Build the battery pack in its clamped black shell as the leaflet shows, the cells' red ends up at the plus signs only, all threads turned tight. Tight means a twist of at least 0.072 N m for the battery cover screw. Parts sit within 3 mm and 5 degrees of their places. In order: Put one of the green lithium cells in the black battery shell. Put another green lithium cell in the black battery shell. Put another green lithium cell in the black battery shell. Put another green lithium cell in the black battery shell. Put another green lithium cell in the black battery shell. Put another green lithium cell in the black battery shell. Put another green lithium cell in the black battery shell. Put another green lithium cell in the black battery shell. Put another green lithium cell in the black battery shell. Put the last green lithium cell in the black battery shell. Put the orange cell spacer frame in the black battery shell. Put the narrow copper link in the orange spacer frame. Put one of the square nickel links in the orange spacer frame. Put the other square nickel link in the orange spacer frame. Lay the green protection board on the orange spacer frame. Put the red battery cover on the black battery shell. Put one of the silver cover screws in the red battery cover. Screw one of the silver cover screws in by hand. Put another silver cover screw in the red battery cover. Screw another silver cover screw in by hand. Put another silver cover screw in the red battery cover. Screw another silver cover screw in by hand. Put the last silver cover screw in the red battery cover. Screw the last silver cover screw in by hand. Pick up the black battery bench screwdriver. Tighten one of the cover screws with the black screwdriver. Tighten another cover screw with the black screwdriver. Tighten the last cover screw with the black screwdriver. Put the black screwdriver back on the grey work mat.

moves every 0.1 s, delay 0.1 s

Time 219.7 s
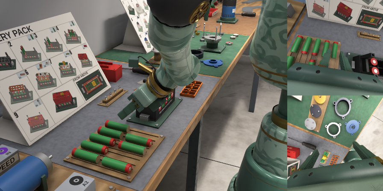C525 R546570574500600500598500521110e611487591 L485607441437572530544500590029e511519372

L500504500
L500501500500500500500
hold
hold
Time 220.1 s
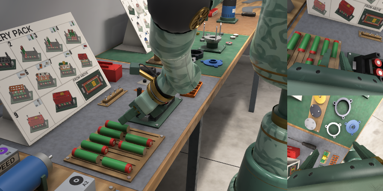C525 R546570574500600500598500521110e611487591 L485608441437571531543499590029e511520373

L501507500
L500514500500500501500
L500517501
L500515500
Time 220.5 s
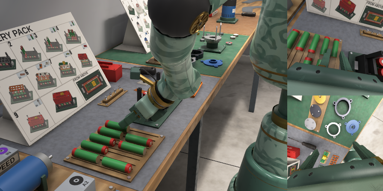C525 R546570574500600500598500521110e611487591 L485613441436570531543500590029e511523375

L501509500
L500503500
hold
hold
L500500500500500500483
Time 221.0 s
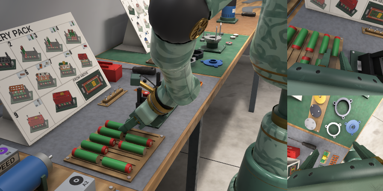C525 R546570574500600500598500521110e611487591 L485616442436570531543500590029e511525376

hold
hold
hold
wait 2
L501489499499501500500
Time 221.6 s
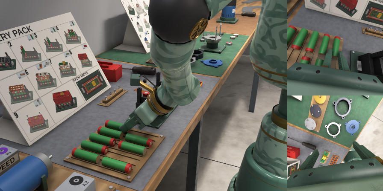C525 R546570574500600500598500521110e611487591 L485616442436570531543500590020e511525376

L501477500496503499500
L502467503488510499500
L503463506480517498500e489471497
L504460508473523497500
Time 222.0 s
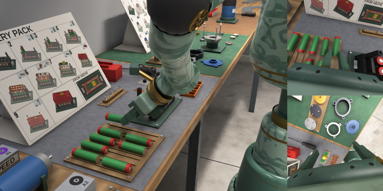C525 R546570574500600500598500521110e611487591 L486606442440575528552510585020e509516373

L505458509469526496500
L506457509467527496500
L506457510467528496500
L508461513466528496500
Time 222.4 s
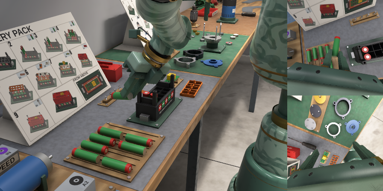C525 R546570574500600500598500521110e611487591 L488589446452587513579536550020e503506377

L510466516466528496500e475482547
L512473522466528496500e474482561
L515480527466527496500
L518489532467527496500
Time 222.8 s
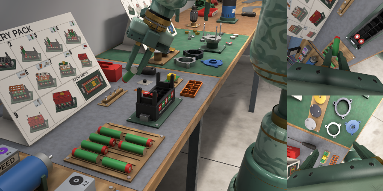C525 R546570574500600500598500521110e611487591 L492576453458590488591541494020e493499400

L521495536467528497500
L521499536468527497500
L519502533470525497500
L514511522474523497500
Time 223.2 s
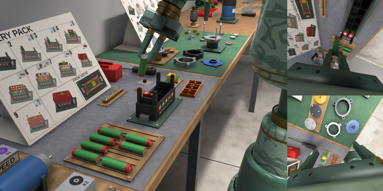C525 R546570574500600500598500521110e611487591 L500574467453581464580522444020e494497436

L508519510478520497500
L502521502486512498500
L500518500494506499500
L500511500
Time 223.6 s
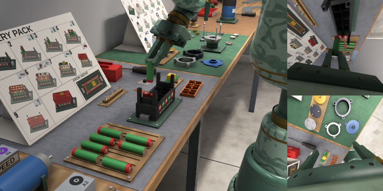C525 R546570574500600500598500521110e611487591 L503582472446571455565500424020e499504446

hold
hold
hold
hold
L500506499499500500500
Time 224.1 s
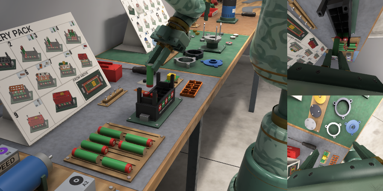C525 R546570574500600500598500521110e611487591 L503584472446571455564500423020e499505446

L500512499
L500516499500500499500
L500516499
L500516499e503517496
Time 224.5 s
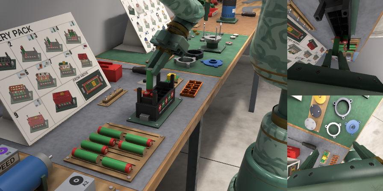C525 R546570574500600500598500521110e611487591 L503589471446571455564499423020e500510446

L501516500
L501519500
L500522500
L500521500
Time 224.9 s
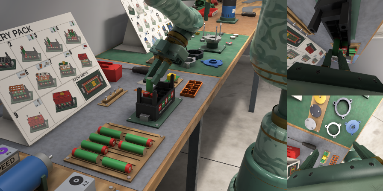C525 R546570574500600500598500521110e611487591 L503597471447571455564499423020e502517445

L501516500
L501509500
L501503500
hold
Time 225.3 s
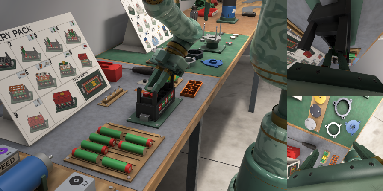C525 R546570574500600500598500521110e611487591 L503603471446571455564499423020e504521445

L501500500
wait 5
L501499500
hold
hold
L501499500500500500510
L501499500500500500505
hold
hold
hold
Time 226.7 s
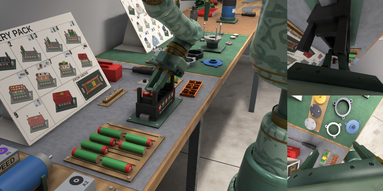C525 R546570574500600500598500521110e611487591 L503603471446571455564499423022e504521445

hold
L500494500
L500485500
L500473499504496501500
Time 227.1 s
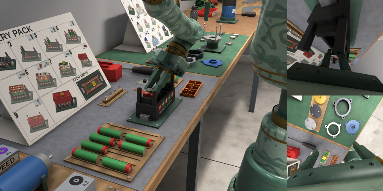C525 R546570574500600500598500521110e611487591 L503601471446571455564499423025e503519445

L500461499510491502500
L498461495517485502500
L494470489522480502500
L488483478526477503504e483485445
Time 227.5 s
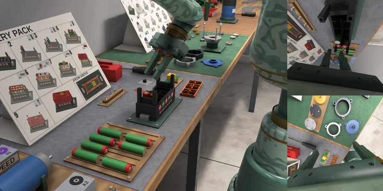C525 R546570574500600500598500521110e611487591 L503587470451578461574514435025e496506437

L482493469528475504500e488497428
L479498462529474504500e495500418
L479500460530474504500
L479500461530474504500
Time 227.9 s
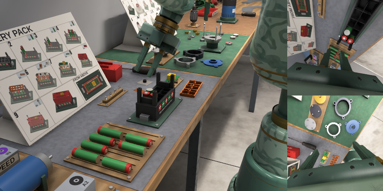C525 R546570574500600500598500521110e611487591 L495584457458588479590537476029e494505404

L478499461530474504500
L479501462530475504500
L481504464530475504500
L483510470530475504500
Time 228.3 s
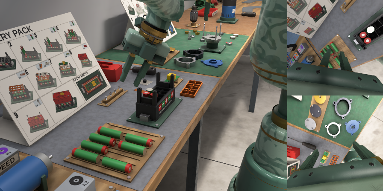C525 R546570574500600500598500521110e611487591 L486584442457590503587541529029e505503372

L487517477530474505500
L491526485530474505500
L496535493530475504500
L499538497527477503500
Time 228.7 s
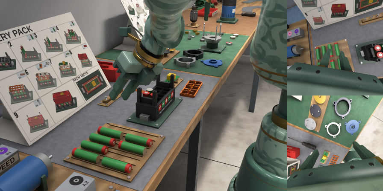C525 R546570574500600500598500521110e611487591 L482591433448583520568527568029e513504363

L501535500523481503500
L501528501517486503500e498521511
L502521501510493501500
L501513501504497500500
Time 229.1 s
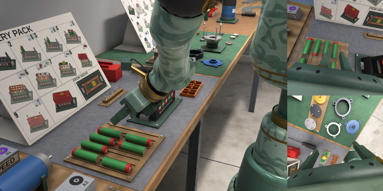C525 R546570574500600500598500521110e611487591 L481606433437571530544501590029e513514367

L501506500
hold
hold
hold
L500500500
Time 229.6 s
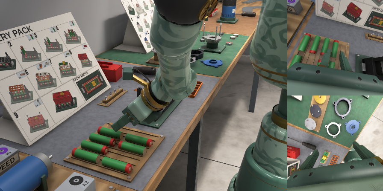C525 R546570574500600500598500521110e611487591 L481608433436571530543500590029e513516368

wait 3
L500507500
L500514500500501501500
L500516500
L500513500
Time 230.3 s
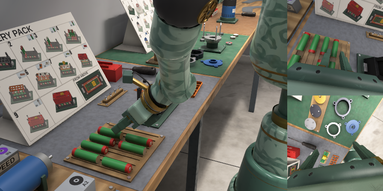C525 R546570574500600500598500521110e611487591 L481611433436571530543500590029e513518369

L500508500
L500504500
L500501500
hold
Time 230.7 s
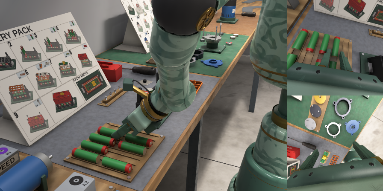C525 R546570574500600500598500521110e611487591 L481616433436571531543500590029e513520371

L500499500500500500483
hold
hold
hold
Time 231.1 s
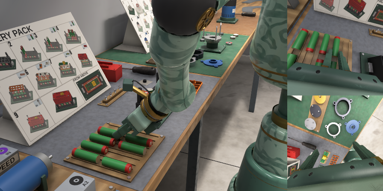C525 R546570574500600500598500521110e611487591 L481616433436571531543500590020e513520371

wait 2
L501489500499501500500
L501478501497503500500
L503469504490509501500
L505464506481517502500
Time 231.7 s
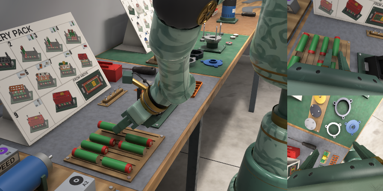C525 R546570574500600500598500521110e611487591 L482608433438572530549506587020e513515368

L507461508475523502500
L508459510471526501500e492475499
L508458511469528501500
L509458512468529501500
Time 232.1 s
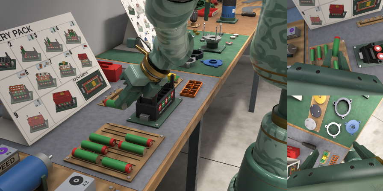C525 R546570574500600500598500521110e611487591 L485591437446581521575536556020e510505367

L511462513468529502500
L512466515469529502500
L515473520469528502500
L518480525468528502500e470497554
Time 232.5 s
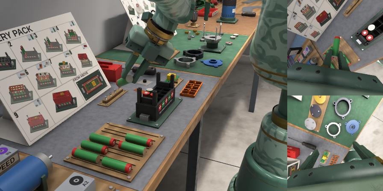C525 R546570574500600500598500521110e611487591 L489578442449586507586550508020e506502372

L522488530468529502500e470499569
L524494533469529502500e475499579
L526498535469528502500
L527499535469528502500
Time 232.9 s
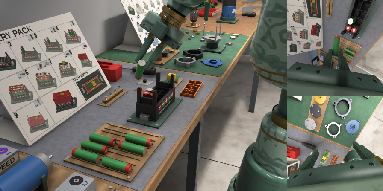C525 R546570574500600500598500521110e611487591 L499574457445583488573540445020e493501407

L526501533470527502500
L523504529472525501500
L515512519476523501500
L508519509480520501500
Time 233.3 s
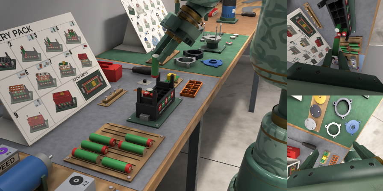C525 R546570574500600500598500521110e611487591 L508576468437574477545511411020e496502438

L503521501487512500500
L501517500494505500500
L500510500499502500500
hold
